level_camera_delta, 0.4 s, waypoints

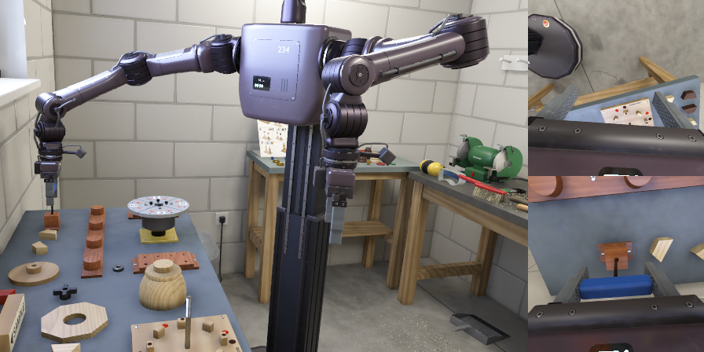R -629 454 1348, -1 100 -4, 30 -3 -95, 81. L 153 299 823, 0 100 -1, -6 -1 -100, 110. Base. Camera 552, 2 25 97, 100 -7 0

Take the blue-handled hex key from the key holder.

R499497500500500500489 L500500500500500500500 B500500500
